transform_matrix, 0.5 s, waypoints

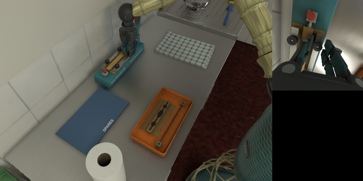R 760 -472 91, 0 0 -100, -94 33 0, 33. Base. Camera 520 365 832, 15 -60 -78, -97 -23 -1
matrix: -0.328 -0.945 -0.004 0.760 -0.945 0.328 0.001 -0.472 0.000 0.004 -1.000 0.091; gripper: 0.033
base: 0.000 0.000 0.000

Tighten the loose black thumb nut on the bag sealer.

matrix: -0.120 -0.993 -0.006 0.760 -0.993 0.120 0.002 -0.472 -0.002 0.006 -1.000 0.092; gripper: 0.014
